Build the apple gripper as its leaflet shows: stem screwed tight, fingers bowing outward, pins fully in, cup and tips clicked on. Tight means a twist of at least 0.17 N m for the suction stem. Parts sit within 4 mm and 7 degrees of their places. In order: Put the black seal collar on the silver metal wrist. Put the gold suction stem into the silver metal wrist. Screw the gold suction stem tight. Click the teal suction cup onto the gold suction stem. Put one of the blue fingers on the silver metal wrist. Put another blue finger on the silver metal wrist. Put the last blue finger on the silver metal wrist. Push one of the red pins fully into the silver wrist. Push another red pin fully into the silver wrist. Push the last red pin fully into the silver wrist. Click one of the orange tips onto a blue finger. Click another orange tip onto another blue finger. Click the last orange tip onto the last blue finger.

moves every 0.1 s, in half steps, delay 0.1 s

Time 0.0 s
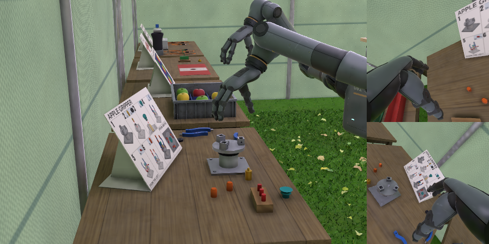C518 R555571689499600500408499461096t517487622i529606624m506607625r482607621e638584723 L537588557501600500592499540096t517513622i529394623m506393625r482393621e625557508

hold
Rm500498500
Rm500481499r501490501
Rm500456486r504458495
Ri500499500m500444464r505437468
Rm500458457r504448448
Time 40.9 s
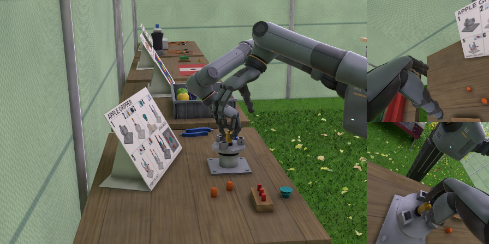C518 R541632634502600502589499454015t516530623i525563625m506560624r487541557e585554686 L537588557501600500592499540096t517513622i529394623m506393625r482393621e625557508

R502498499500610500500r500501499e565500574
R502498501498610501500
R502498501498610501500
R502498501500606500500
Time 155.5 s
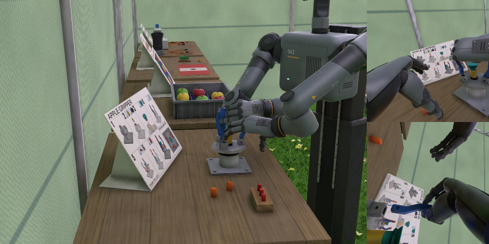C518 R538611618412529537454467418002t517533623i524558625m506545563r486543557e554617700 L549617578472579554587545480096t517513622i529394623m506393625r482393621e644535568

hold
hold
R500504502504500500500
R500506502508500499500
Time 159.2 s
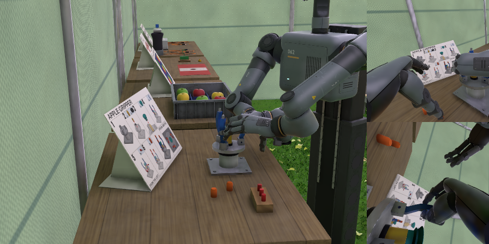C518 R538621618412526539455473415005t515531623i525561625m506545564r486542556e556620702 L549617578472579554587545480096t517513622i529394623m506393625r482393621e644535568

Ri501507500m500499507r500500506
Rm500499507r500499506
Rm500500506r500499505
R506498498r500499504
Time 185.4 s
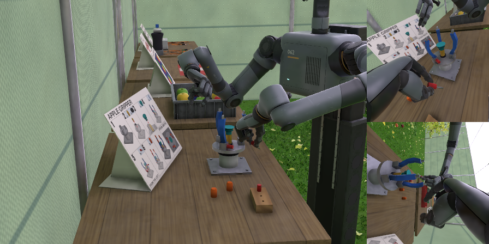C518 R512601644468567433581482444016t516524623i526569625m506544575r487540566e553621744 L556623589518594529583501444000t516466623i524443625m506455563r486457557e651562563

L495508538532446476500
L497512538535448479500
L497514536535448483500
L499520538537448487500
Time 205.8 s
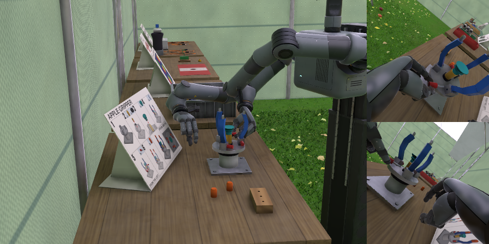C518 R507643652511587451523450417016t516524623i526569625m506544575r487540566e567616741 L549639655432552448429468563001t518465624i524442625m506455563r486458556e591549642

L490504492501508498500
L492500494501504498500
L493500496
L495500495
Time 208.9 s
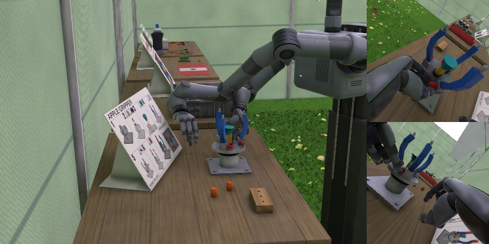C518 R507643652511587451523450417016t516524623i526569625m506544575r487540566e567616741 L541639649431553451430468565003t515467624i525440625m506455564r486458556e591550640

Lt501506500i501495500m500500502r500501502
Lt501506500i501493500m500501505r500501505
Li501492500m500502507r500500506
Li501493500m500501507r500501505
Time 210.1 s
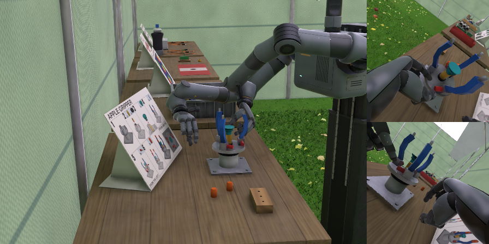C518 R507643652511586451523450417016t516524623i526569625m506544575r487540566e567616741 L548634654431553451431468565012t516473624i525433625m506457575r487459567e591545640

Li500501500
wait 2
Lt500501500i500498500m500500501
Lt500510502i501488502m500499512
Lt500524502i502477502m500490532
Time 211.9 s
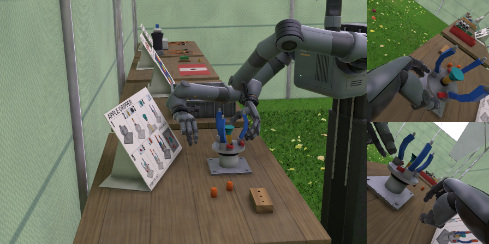C518 R507643652511586451523450417016t516524623i526569625m506544575r487540566e567616741 L555632651430557457433469568068t517494624i527410625m506410625r487459567e594538632

L574482438509522484500t499493500i499511500m500512500
L575480425507528478500i500505500m500505500
L572480413508534473500i500505500m500505500
L563482401509540467500t500497500i500503500e601434394
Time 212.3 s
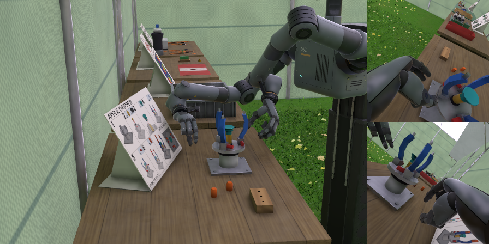C518 R507643652512586451523450417016t516524623i526569625m506544575r487540566e567616741 L570629637431568474443473578048t516486624i526421625m506422625r487459567e606525614

L549486394507546461500t500501500i500501500m500501500e622442398
L524492400505546460500t501495499i500504499m500503499r500500499
L495496407502546463500t500498500i500501500m500501500r500501500e612494418
L465500412498546464500t501494499i500504499m500503499r500500499e588528426
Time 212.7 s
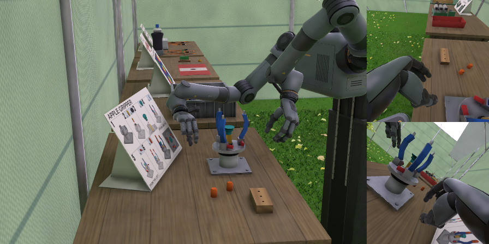C518 R507643652511587451523450417016t516524623i526569625m506544575r487540566e567616741 L579627616448585499466480592043t517483623i526424625m506425624r487459566e632517593

L443506415493546463500t500500501i500499500m500499500r500500501e555548438
L420512420492546465500t500501500e509542469
L403520426490544465500e466534496
L391524437487540470500e434532515
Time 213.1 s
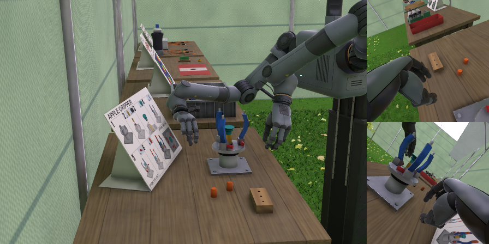C518 R507643651511587451523450417016t516524623i526569625m506544575r487540566e567616741 L567629598474596509494489599042t517482624i526424624m506424624r487460567e635526586

L388532450486538475500e420538525
L390544460487536478500e413550533
L403554471488530482500
L428562484489522488500
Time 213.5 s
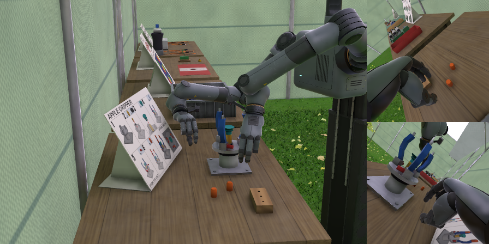C518 R507643652511587451523450417016t516524623i526569625m506544575r487540566e567616742 L545637587495600504520497598042t517483623i526424624m506424624r487460567e618536591

L460562495492516494500
L484548502
L495528505498502500500
L499512504t500494500i500502500m500502500r500500499
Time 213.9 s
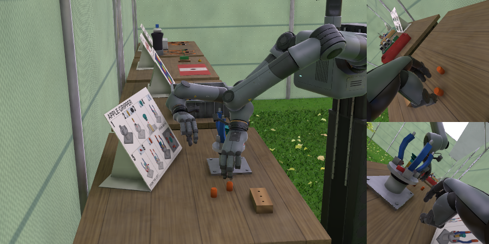C518 R507643652511587451523450417016t516524623i526569625m506544575r487540566e567616741 L537649585501600500529499596042t517483623i526424624m506424624r487460567e612544594

Lt500498500
Lt500493500i500503500m500503500
Lt500501500i500501500m500500501
Lr500500501
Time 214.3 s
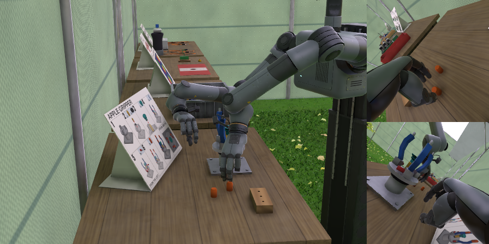C518 R507643652511587451523450417016t516524623i526569625m506544575r487540566e567616741 L537650585501600500529500596035t517478623i526426624m506427624r487460566e611544595

hold
hold
L500504500
L502510500
L502520501
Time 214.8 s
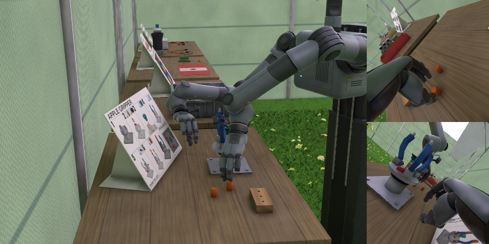C518 R507643652511587451523450417016t516524623i526569625m506544575r487540566e567616741 L537650585501600500529500596038t517481623i526426624m506426625r487460567e611545595

L502526501
L502530500
L500528500
L500520500
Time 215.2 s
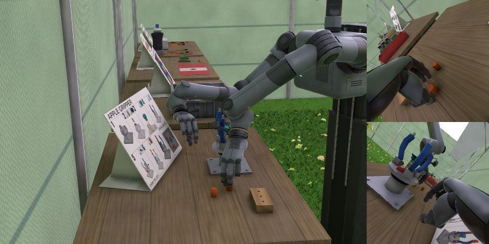C518 R507643652511587451523450417016t516524623i526569625m506544575r487540566e567616741 L537656585501600500529500596038t517481623i526426624m506426625r487460567e610549595

L500512500
hold
Lt500498500i500502500m500504499
Lt500495500i500504500m500506499
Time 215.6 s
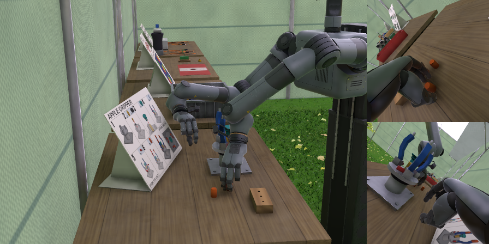C518 R507643652511587451523450417016t516524623i526569625m506544575r487540566e567616741 L537658585501600500529500596038t517481623i526426624m506426625r487460567e609550596

Li500504500
Lt500496500i500504500m500505500
Lt500496500i500504500m500504500
Lt500496500i500504500m500504500
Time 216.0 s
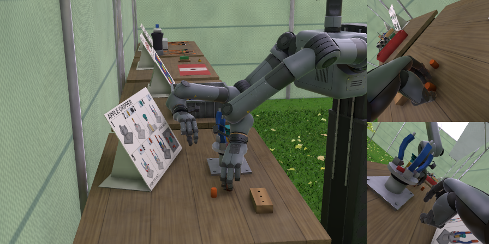C518 R507643652511587451523450417016t516524623i526569625m506544575r487540566e567616741 L537658585501600500529500596028t517476623i526431624m506432624r487460567e609550596

Lt500496500i500504500m500504500
Lt500496500i500504500m500504500
Lt500496500i500504500m500504500
Lt500496500i500504500m500504500
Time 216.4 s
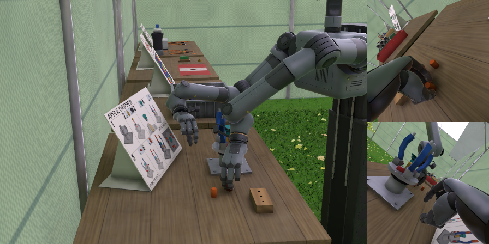C518 R507643652511587451523450417016t516524623i526569625m506544575r487540566e567616741 L537658585501600500529500596019t517472624i525435624m506437624r487460567e609550596

Lt500501500i500504500m500499500
Li500505500m500499500
Lt500492498i500502499m500503499r500500499
Lt502479494i500506498m500509497r500500497
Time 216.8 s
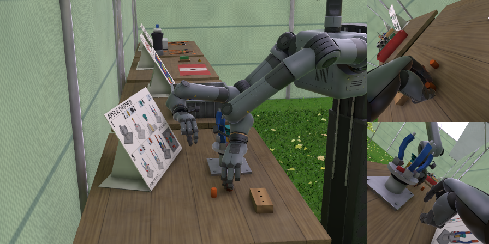C518 R507643652511587451523450417016t516524623i526569625m506544575r487540566e567616741 L537658585501600500529500596017t517472624i525440625m506438624r487460567e609550596

Lt502478493i500507497m500510496
L500496500t503479493i499509497m500510496r500500497
L500490500t502480493i499510496m500511495r500500497
L500480502r500500497
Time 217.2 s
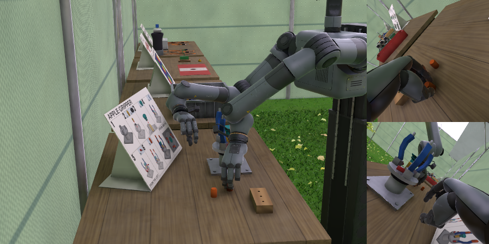C518 R507643652511587451523450417016t516524623i526569625m506544575r487540566e567616741 L537658585501600500529500596012t517467623i525439624m506439624r487460564e609549596

L500472502r500500497
L500470500r500500497
L500472500
L500478500r500499497
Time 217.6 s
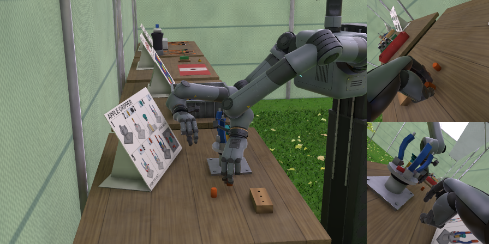C518 R507643652511587451523450417016t516524623i526569625m506544575r487540566e567616741 L537652585501600500529500596011t517467623i525440624m506439624r487459560e611546595

L500486500
L500494502
Lr500499499
L500498500
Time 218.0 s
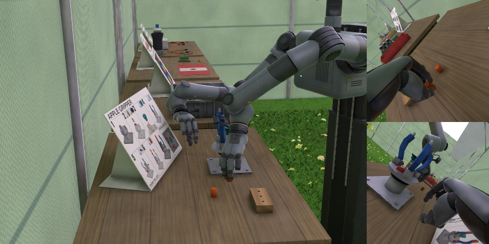C518 R507643652511587451523450417016t516524623i526569625m506544575r487540566e567616741 L537649585501600500529500596011t517467623i525440624m506439624r487459557e612544594

hold
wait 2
L500490500
L500478502
L501456504
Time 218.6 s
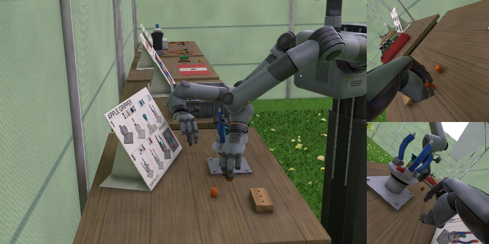C518 R507643652511587451523450417016t516524623i526569625m506544575r487540566e567616741 L537648585501600500529500596011t517467623i525440624m506439624r487458557e612543594

L500436508
L499416521
L499404533
L498396546t503478492i499510497m500512495r500499499e518440514
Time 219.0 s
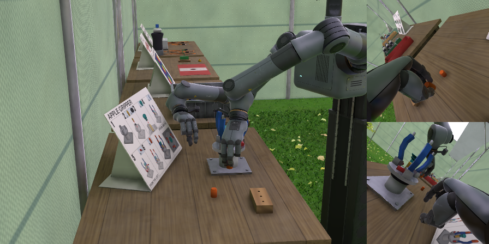C518 R507643652511587451523450417016t516524623i526569625m506544575r487540566e567616741 L537633588500600500529500596011t517467623i525440624m506439624r487458557e617534594

L497394556t504475490i499512496m500513494
L496398563t504472488i499513495m500514493
L495402567t504471487i499514494m500515492
L496404571t504472488
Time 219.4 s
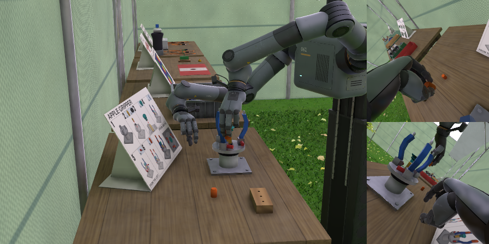C518 R507643652511587451523450417016t516524623i526569625m506544575r487540566e567616741 L536611600500600499529500596010t517466623i525440624m506440624r486457556e620523598

L495408575498498499500
L494422579
L494444579
L495488559
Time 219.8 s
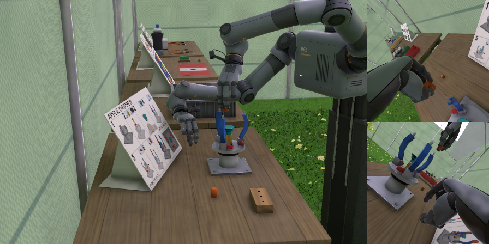C518 R507643652511587451523450417016t516524623i526569625m506544575r487540566e567616741 L535593617501600498528501596010t517466623i525440624m506440624r486457556e618516606

L498526533
L499538513
L500530502
L502520500
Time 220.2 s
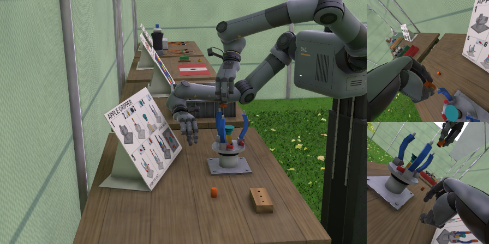C518 R507643652511587451523450417016t516524623i526569625m506544575r487540566e567616741 L534597623501600498528501596010t517466623i525440624m506440624r486457556e615518608

L502514500
L500508500
L500506500
hold
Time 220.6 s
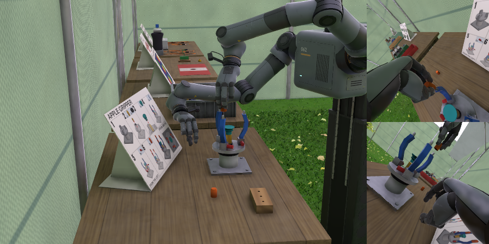C518 R507643652511587451523450417016t516524623i526569625m506544575r487540566e567616741 L535600623501600499528501596011t517467623i525440624m506440624r486457556e614519608

hold
hold
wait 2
L500502498
L497506497502500500500
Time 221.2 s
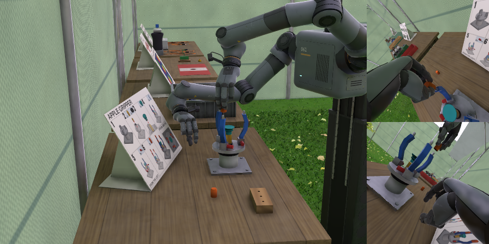C518 R507643652511587451523450417016t516524623i526569625m506544575r487540566e567616741 L534600623501600499528501596011t518467623i525440624m506439624r486457556e614519608

L497510495504500499500
L497510495506500499500
L499508496e500500500
L500506500
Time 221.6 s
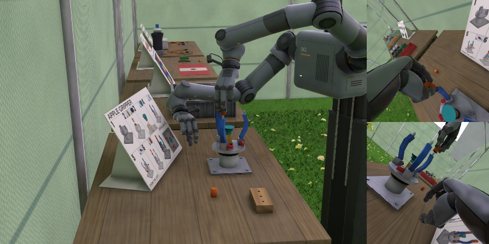C518 R507643652511587451523450417016t516524623i526569625m506544575r487540566e567616741 L534602622502600502528498596011t518467623i525440624m506439624r486457556e614520607

L500504502
L500506502
L500508500t502472488
L502508500
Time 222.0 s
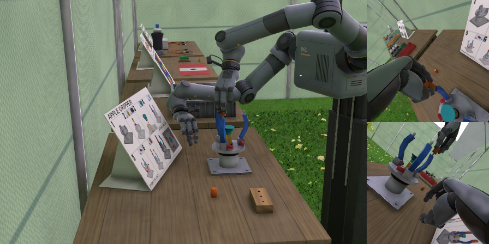C518 R507643652511587451523450417016t516524623i526569625m506544575r487540566e567616741 L534604622502600502528498596011t517467623i525440624m506439624r486457556e613520607

hold
L500502500
hold
hold
L500506502498500500500
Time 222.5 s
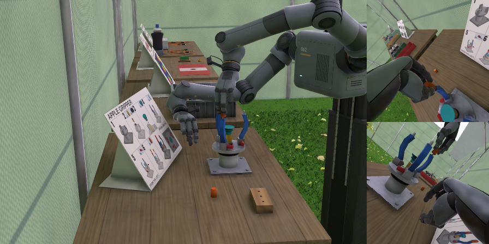C518 R507643652511587451523450417016t516524623i526569625m506544575r487540566e567616741 L534604622502600502528498596011t517467623i525440624m506439624r486457556e613520607

L502512501
L503516503499500502500
L503522503497500503500
L503522503
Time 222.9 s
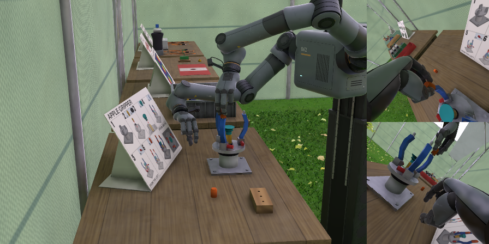C518 R507643652511587451523450417016t516524623i526569625m506544575r487540566e567616741 L534605623500600499528501596011t517467623i525440624m506439624r486457556e613520608

L503524503498500500500
hold
L502516500500500498500
hold
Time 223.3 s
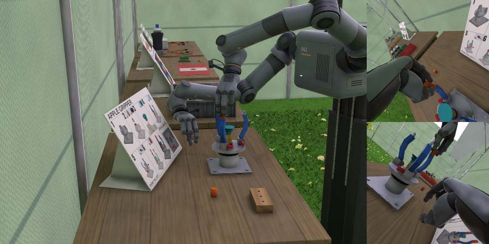C518 R507643652511587451523450417016t516524623i526569625m506544575r487540566e567616741 L535607623499600498528502596011t517467623i525440624m506439624r486457556e612521608

hold
L500510500498500500500
L502504500496500501500
L502500500494500501500
L500496500494500501500t502478492i499510497m500512495
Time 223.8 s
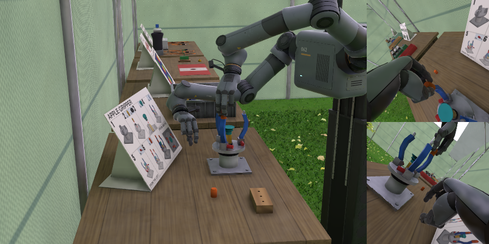C518 R507643652511587451523450417016t516524623i526569625m506544575r487540566e567616741 L535606623498600496528504596011t517467623i525440624m506439624r486457556e612520609

L500494500t501492498i500504499m500504498
Lt500501500i500499500m500500499
Lt500501500m500499500
Lt500501500i500499500m500499500
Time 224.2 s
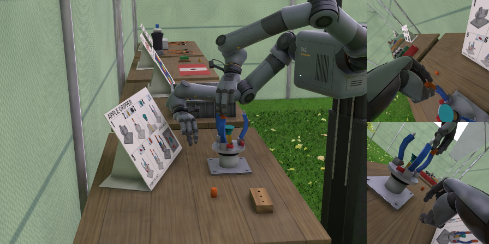C518 R507643652511587451523450417016t516524623i526569625m506544575r487540566e567616741 L535606623498600494528506596015t517469623i525438624m506437624r486457556e612520610

Lt500502500i500498500m500498500
Lt500506500i501494500m500494500r500501502
Lt500509500i501491500m500491500r500502506
Lt500506500i501494500m500494500r500503506
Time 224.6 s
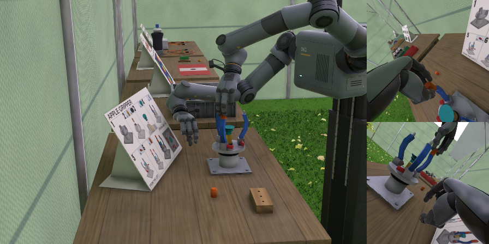C518 R507643652511587451523450417016t516524623i526569625m506544575r487540566e567616741 L535606623498600494528506596026t517475624i525432624m506432624r487458558e612519610

Li500497500r500502507
Lr500501505
L502494501r500500504
L502484501
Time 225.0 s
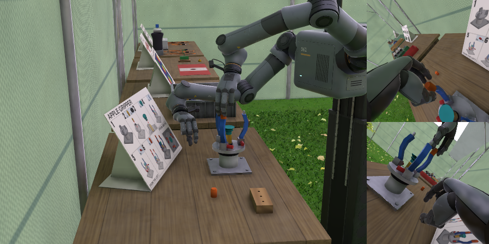C518 R507643652511587451523450417016t516524623i526569625m506544575r487540566e567616741 L535605623498600494528506596032t517478623i526430624m506429624r487460566e612519610

L500472502
L500466502i500499500
L501470504
L500480502
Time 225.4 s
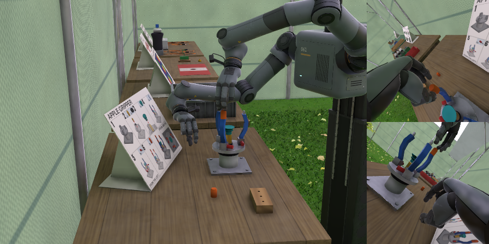C518 R507643652511587451523450417016t516524623i526569625m506544575r487540566e567616741 L535599624498600494528506596032t517478623i526429624m506429624r487460566e614517610

L500490500
L500496500
hold
hold
L501490494t500505500i500495500m500495500
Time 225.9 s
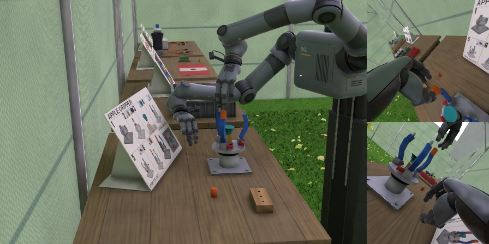C518 R507643652511587451523450417016t516524623i526569625m506544575r487540566e567616741 L535598624498600494528506596032t517478623i526429624m506429624r487460566e614517610

L499480486500502500500
L494462475500504500500
L490448459500506500500
L484444432502512500500
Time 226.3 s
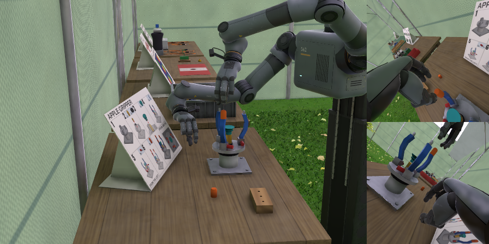C518 R507643652511587451523450417016t516524623i526569625m506544575r487540566e567616741 L534593621498600494529506595041t517482623i526424624m506424624r487460566e617515608

L479458408504518499500
L478502398504520499500
L478548398503520497500e513532460
L479580410501520498500
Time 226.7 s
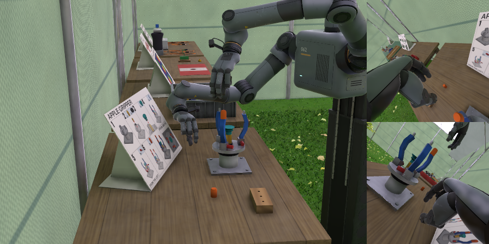C518 R507643652511587451523450417016t516524623i526569625m506544575r487540566e567616741 L530588601498600497542503591042t516482623i526424624m506424624r487460566e624519598

L481596426502516500500
L484606438502514500500
L487610444500512500500
L488616449500510502500
